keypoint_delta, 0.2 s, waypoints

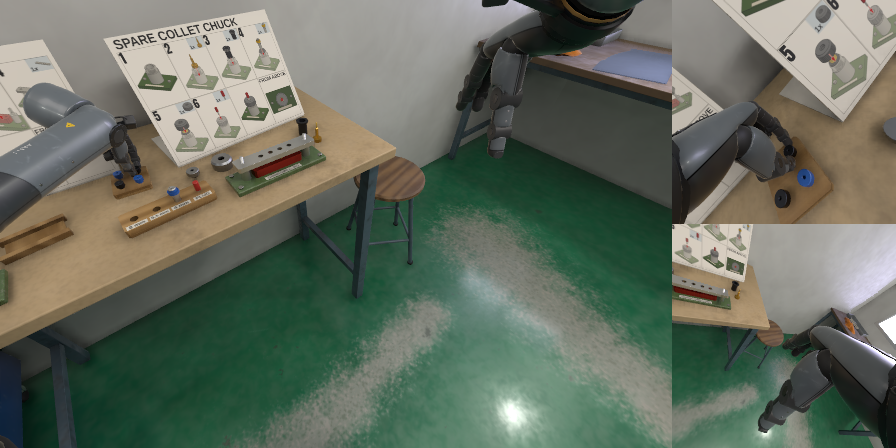R 190 184 356, 0 100 0, 7 0 100, 96, tips 17 -13 122, 29 106 123, 6 107 125, -18 107 121. L -495 423 591, 0 100 1, 39 1 -92, 5, tips 16 -31 123, 25 -60 125, 6 -44 69, -13 -40 61. Base. Camera 454, 0 73 69, 100 0 0

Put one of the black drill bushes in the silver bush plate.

R500500500 L503493500499500504503501495t501495499i500507498m500500498r500499498 B500500500
